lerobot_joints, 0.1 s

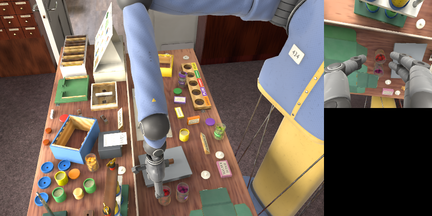R joints 99 16 -127 104 -55 1 -85, 664 -22 965, 0 -1 -100, -17 -98 1, 63, tips 0 -43 176, 15 42 178, -15 42 178. Torso joints 885. Base. Camera 856 487 1956, -27 -64 -72, -92 39 0
{"j1.pos": 99.2, "j2.pos": 16.0, "j3.pos": -127.0, "j4.pos": 104.3, "j5.pos": -55.1, "j6.pos": 1.4, "j7.pos": -84.5, "grip.pos": 41, "thumb_x.pos": 0.0, "thumb_y.pos": -43.4, "thumb_z.pos": 176.3, "index_x.pos": 15.2, "index_y.pos": 42.1, "index_z.pos": 177.6, "middle_x.pos": -15.2, "middle_y.pos": 42.1, "middle_z.pos": 177.6, "t1.pos": 885.0, "forward.pos": 0.0, "left.pos": 0.0, "turn_left.pos": 0.0}

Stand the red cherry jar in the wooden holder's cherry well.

{"j1.pos": 97.3, "j2.pos": 16.6, "j3.pos": -126.2, "j4.pos": 105.2, "j5.pos": -55.7, "j6.pos": -1.0, "j7.pos": -100.2, "grip.pos": 42, "thumb_x.pos": 0.0, "thumb_y.pos": -43.7, "thumb_z.pos": 176.3, "index_x.pos": 15.2, "index_y.pos": 42.4, "index_z.pos": 177.7, "middle_x.pos": -15.2, "middle_y.pos": 42.4, "middle_z.pos": 177.7, "t1.pos": 886.8, "forward.pos": 0.0, "left.pos": 0.1, "turn_left.pos": 0.0}
